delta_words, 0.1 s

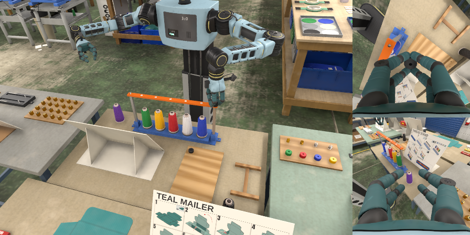R -549 626 1345, 50 40 -77, -84 0 -55, 28, tips 18 -22 131, 19 22 131, -19 22 131, -19 -22 131. L 128 670 892, 0 100 0, 25 0 -97, 0, tips 19 5 130, 19 -10 130, -19 -8 131, -19 5 131. Base. Camera 968, -4 64 77, 100 7 0

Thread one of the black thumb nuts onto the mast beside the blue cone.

R left 1 down 1 tipaway 0 close 1i500500500m500501500r500500500 L left 1 tipaway 0 open 1t500497498i500505498m500507497r500493497 B501452549
